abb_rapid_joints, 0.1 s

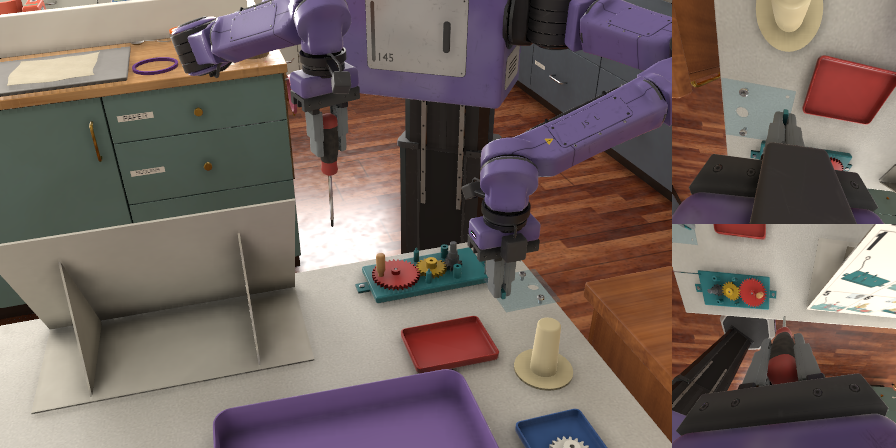R joints 85 22 110 99 -38 -140 -104, 458 -29 269, 1 -1 -100, 80 -60 1, 30. L joints 92 60 70 110 -70 -86 113, 463 259 67, -1 0 -100, 61 -79 -1, 6. Torso joints 771. Base. Camera 1338 429 730, -76 -39 -52, -43 90 -6
T_ROB_R: MoveAbsJ [84.9,21.8,110.1,98.6,-38.4,-140.2,-103.7], vmax, fine, tool0;
T_ROB_R: g_MoveTo 29.7;
T_ROB_L: MoveAbsJ [91.7,60.3,69.9,109.6,-70.0,-86.2,112.9], vmax, fine, tool0;
T_ROB_L: g_MoveTo 5.8;
Set_torso [770.9];
Set_base [0.0,0.0,0.0];

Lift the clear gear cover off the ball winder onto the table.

T_ROB_R: MoveAbsJ [84.8,21.9,110.1,98.8,-38.6,-140.1,-103.8], vmax, fine, tool0;
T_ROB_R: g_MoveTo 20.2;
T_ROB_L: MoveAbsJ [87.4,59.1,68.9,106.3,-75.1,-80.7,110.0], vmax, fine, tool0;
T_ROB_L: g_MoveTo 0.0;
Set_torso [772.0];
